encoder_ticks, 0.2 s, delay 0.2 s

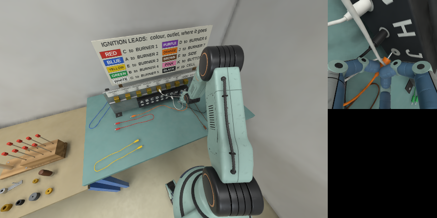R joints 21 43 111 -12 -26 59, 587 -216 880, 69 -19 -70, 23 -86 46, 3, tips 0 -13 134, 3 2 127, -6 10 133. Torso joints 301. Base. Camera 40 181 1547, 57 -24 -78, -38 -92 0
2286,2539,3309,1910,1756,2716,3,0,-13,134,3,2,127,-6,10,133,301,0,0,2048

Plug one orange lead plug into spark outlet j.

2288,2531,3319,1915,1754,2714,0,0,-4,128,3,2,128,-2,1,127,301,0,0,2048
